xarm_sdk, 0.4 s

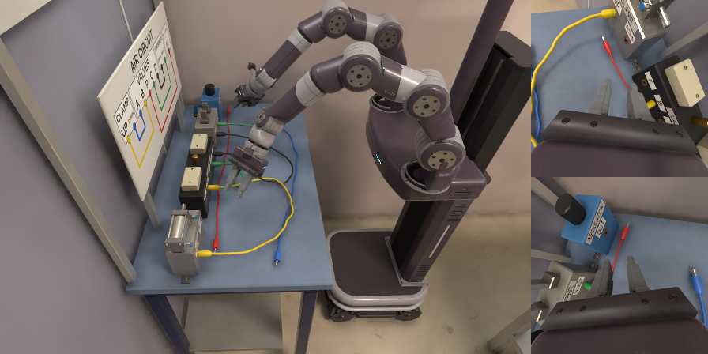R 604 -292 97, 49 -47 -73, -83 -51 -23, 28. L 598 186 102, 49 44 -75, 81 -54 21, 31. Base. Camera 498 835 787, 1 -72 -70, -100 1 -2
right.set_servo_cartesian([604.3, -291.6, 97.1, -162.3, -39.8, -70.2])
right.set_gripper_position(250)
left.set_servo_cartesian([597.9, 186.2, 102.0, 164.4, -38.5, 66.3])
left.set_gripper_position(277)
base.move(0.0, 0.0, 0.0)

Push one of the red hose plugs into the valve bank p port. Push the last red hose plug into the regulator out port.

right.set_servo_cartesian([632.6, -328.7, 73.3, -160.9, -43.5, -86.7])
left.set_servo_cartesian([622.7, 250.3, 84.1, 165.5, -43.3, 81.1])
base.move(-0.2, 0.0, 0.0)
